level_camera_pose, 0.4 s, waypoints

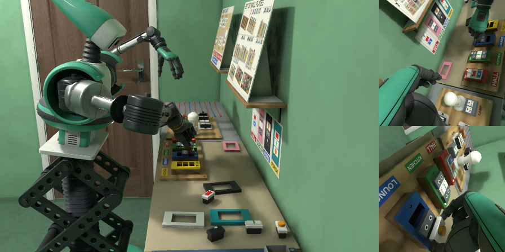R 4 481 1282, 49 87 2, -4 -1 100, 25, tips 14 18 124, 15 72 126, 7 45 63, -10 42 56, -22 41 51. L -102 244 1636, 2 100 1, -73 1 68, 96, tips 15 12 123, 21 -106 124, 4 -106 125, -13 -107 122, -28 -104 102. Base. Camera 546, 0 29 96, 100 0 0
R501620570549587502496499600025t500500500i500500500m500500500r500500500l500500500 L474561659502600501427501568096t500500500i500500500m500500500r500500500l500500500 B500500500

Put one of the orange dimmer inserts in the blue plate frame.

R501622571549587502496499600010t501513498i501488498l501500500 L474561659502600501426500567096
